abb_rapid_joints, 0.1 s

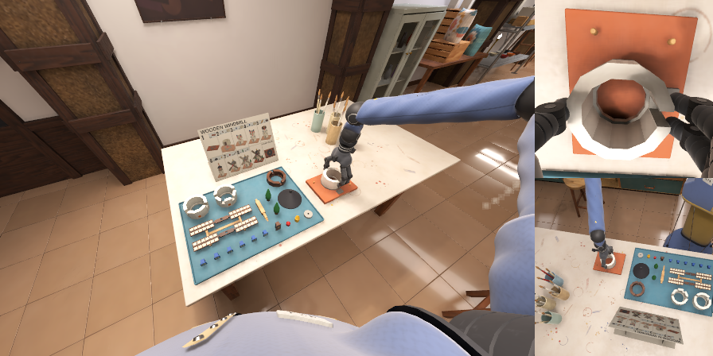R joints 102 47 -125 95 -63 5 -67, 781 -400 81, 0 0 -100, -91 -41 0, 104, tips 0 -68 176, 15 59 178, -15 59 178. Torso joints 728. Base. Head -3 47. Camera 137 -11 783, 68 -3 -74, -5 -100 0
MoveAbsJ [101.7,47.2,-125.2,95.1,-63.0,5.4,-67.2], vmax, fine, tool0;
g_MoveTo 104.0;
Set_thumb [0.0,-67.5,176.4];
Set_index [15.2,59.0,177.9];
Set_middle [-15.2,59.0,177.9];
Set_torso [727.6];
Set_base [0.0,0.0,0.0];
Set_head [-2.7,47.1];

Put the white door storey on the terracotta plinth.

MoveAbsJ [101.5,47.3,-125.2,95.1,-62.7,5.2,-67.2], vmax, fine, tool0;
g_MoveTo 89.0;
Set_thumb [0.0,-43.3,176.4];
Set_index [15.2,39.6,177.0];
Set_middle [-15.2,39.6,177.0];
Set_head [-2.6,47.0];
